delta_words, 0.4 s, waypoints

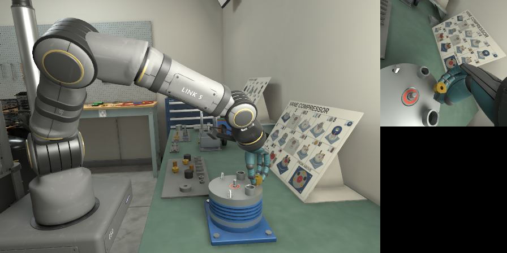R 161 250 531, -2 100 -1, 73 2 68, 21, tips 11 22 104, 20 56 105, 5 56 105. Base. Camera 368, -1 20 98, 100 4 0

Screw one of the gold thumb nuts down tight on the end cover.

R left 1 cw 44 close 15t503513497i499494498m500495498 B500500500
